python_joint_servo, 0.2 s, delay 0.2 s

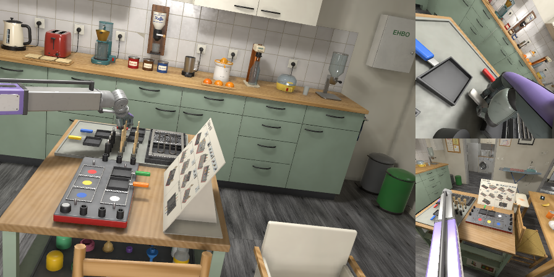R joints -20 88 266 28 -60 -66, 798 363 890, 17 -5 -98, 26 96 0, 10, tips 16 35 121, 23 61 122, 7 60 122, -8 29 71, -16 30 62. Torso joints 622. Base. Camera 496 -1395 1580, 36 87 -34, 93 -33 17
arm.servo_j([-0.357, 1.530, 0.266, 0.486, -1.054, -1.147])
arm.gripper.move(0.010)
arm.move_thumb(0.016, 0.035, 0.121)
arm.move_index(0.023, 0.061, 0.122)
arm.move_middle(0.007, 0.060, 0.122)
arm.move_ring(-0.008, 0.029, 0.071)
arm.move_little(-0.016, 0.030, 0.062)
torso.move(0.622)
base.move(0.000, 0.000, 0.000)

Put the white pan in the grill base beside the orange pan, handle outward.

arm.servo_j([-0.357, 1.558, 0.266, 0.478, -1.079, -1.131])
arm.gripper.move(0.000)
arm.move_thumb(0.018, 0.059, 0.110)
arm.move_index(0.021, 0.049, 0.119)
arm.move_middle(0.005, 0.045, 0.115)
arm.move_ring(-0.008, 0.028, 0.066)
arm.move_little(-0.016, 0.030, 0.059)
